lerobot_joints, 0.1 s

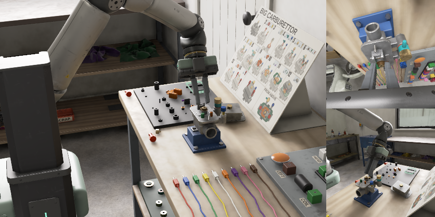R joints 104 30 40 101 -51 84 -36, 53 -476 982, -60 5 -80, -14 -99 5, 16. Torso joints 463. Camera -1285 -23 1649, 87 -22 -44, -26 -96 -3
{"j1.pos": 103.7, "j2.pos": 30.5, "j3.pos": 40.4, "j4.pos": 100.9, "j5.pos": -50.6, "j6.pos": 83.8, "j7.pos": -35.9, "grip.pos": 15, "t1.pos": 463.0}

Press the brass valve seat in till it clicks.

{"j1.pos": 105.3, "j2.pos": 30.4, "j3.pos": 41.1, "j4.pos": 98.9, "j5.pos": -47.2, "j6.pos": 84.1, "j7.pos": -31.2, "grip.pos": 15, "t1.pos": 462.1}
